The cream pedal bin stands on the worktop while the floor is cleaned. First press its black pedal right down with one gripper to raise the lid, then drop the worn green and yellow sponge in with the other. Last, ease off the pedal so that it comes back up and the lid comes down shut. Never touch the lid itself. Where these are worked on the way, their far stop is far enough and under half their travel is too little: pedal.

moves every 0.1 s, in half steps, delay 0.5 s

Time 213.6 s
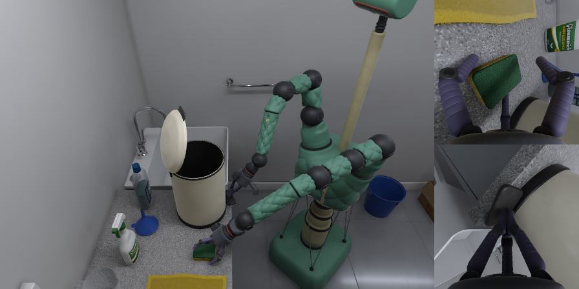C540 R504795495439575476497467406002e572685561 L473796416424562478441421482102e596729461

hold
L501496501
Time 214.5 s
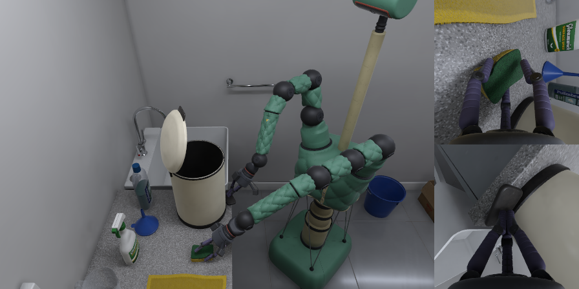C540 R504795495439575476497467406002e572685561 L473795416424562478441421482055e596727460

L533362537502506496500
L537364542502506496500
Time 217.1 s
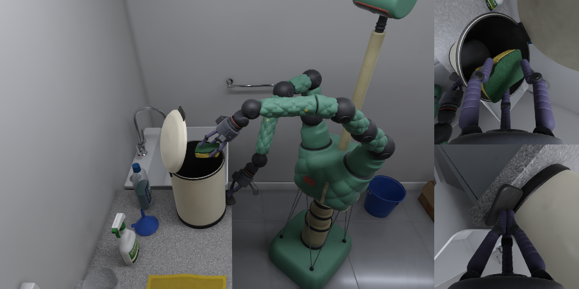C540 R504795495439575475497467406002e572685561 L479701479429570491431428491055e608668489

hold
hold
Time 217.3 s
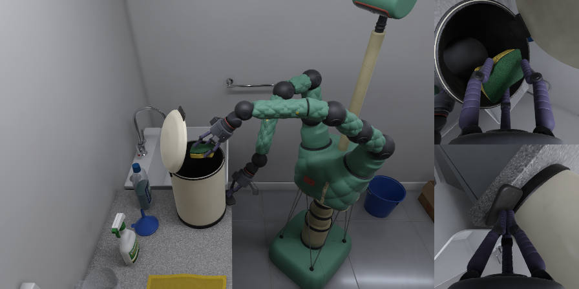C540 R504795495439575475497467406002e572685561 L475706482429570491431428491055e604673491

hold
hold
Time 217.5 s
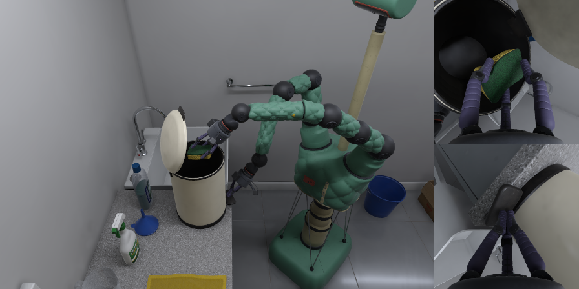C540 R504795495439575475497467406002e572685561 L473708483429570491431428491055e603674491

L501498499
hold
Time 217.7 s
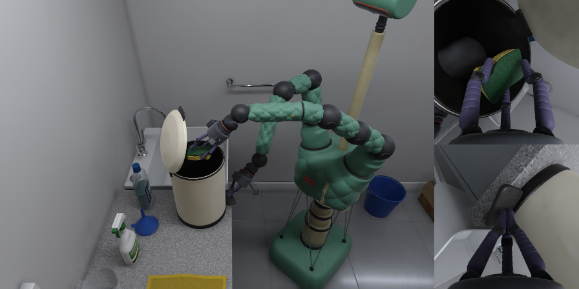C540 R504795495439575475497467406002e572685561 L473708483428569491431428491055e603674491

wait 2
L503496497500500500540
L503498497500500500540
L501498499500500500540
L503498500500500500540
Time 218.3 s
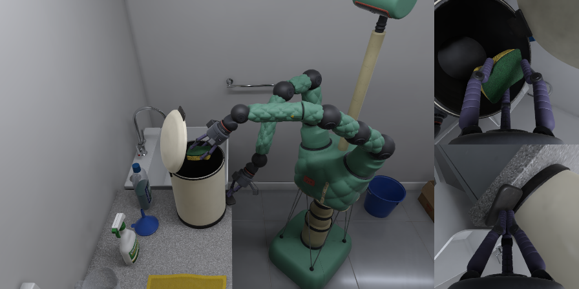C540 R504795495439575475497467406002e572685561 L472708482428569491431428491055e603674491

L503498500500500500529
L503496500
hold
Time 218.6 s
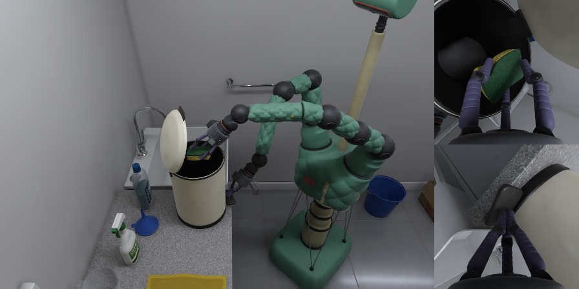C540 R504795495439575475497467406002e572685561 L472708482428569491431428491055e603674491

hold
hold
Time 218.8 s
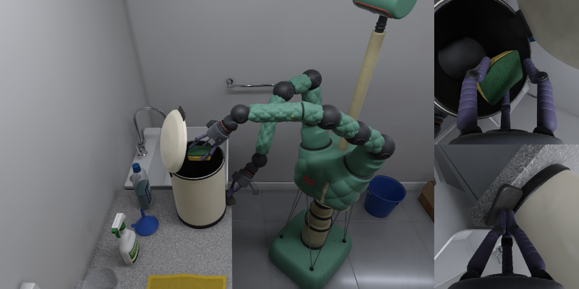C540 R504795495439575475497467406002e572685561 L472708482429569491431428491081e603675491

hold
hold
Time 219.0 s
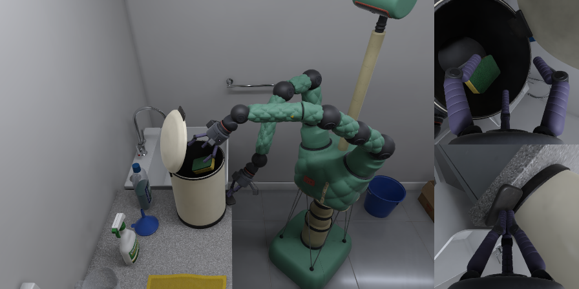C540 R504795495439575475497467406002e572685561 L472708482429569491431428491095e603674491

hold
hold
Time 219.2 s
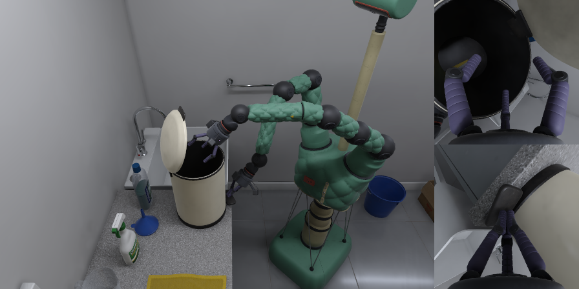C540 R504795495439575475497467406002e572685561 L472708482429569491431428491095e603675491

hold
R508518503 L520486501
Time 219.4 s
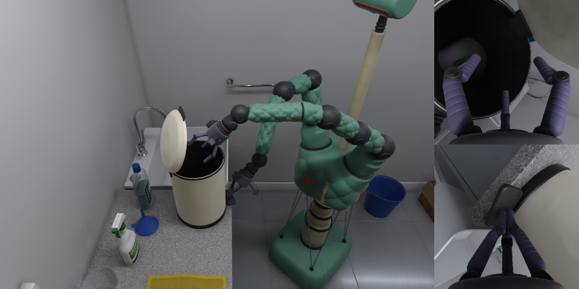C540 R504795495439575475497467406002e572685561 L472708482429569491431428491102e603675491

R508514503 L540474502
R508512503 L571458498
R508510503 L597452491
R508508503 L612454478
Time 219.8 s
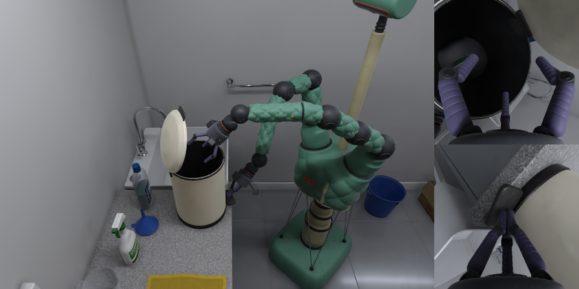C540 R504795495439575475497467406002e572685561 L472708482429569491431428491102e603675491

R508506503 L620462466
R508502503 L622476453
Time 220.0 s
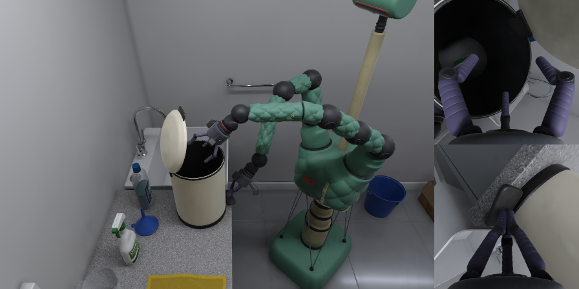C540 R504795495439576475497467406002e572685561 L474707482428569491431428491102e605672491

R508500503 L622482445
R508494503 L621488440
